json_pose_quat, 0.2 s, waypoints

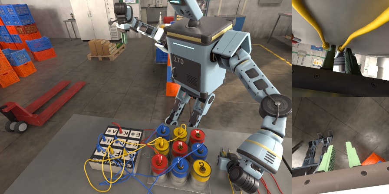R 329 -386 438, 0 0 -100, 0 -100 0, 26. L 263 481 16, -62 -57 -54, 68 -74 0, 22. Base. Camera 820 614 710, -44 -68 -58, -82 57 -4
{"right": {"position": [0.329, -0.386, 0.438], "rotation": [0.001, -1.000, 0.001, -0.001], "gripper": 0.026}, "left": {"position": [0.263, 0.481, 0.016], "rotation": [0.176, 0.817, 0.317, -0.449], "gripper": 0.022}, "base": [0.000, 0.000, 0.000]}

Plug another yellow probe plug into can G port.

{"left": {"position": [0.263, 0.482, 0.013], "rotation": [0.175, 0.817, 0.317, -0.448]}}
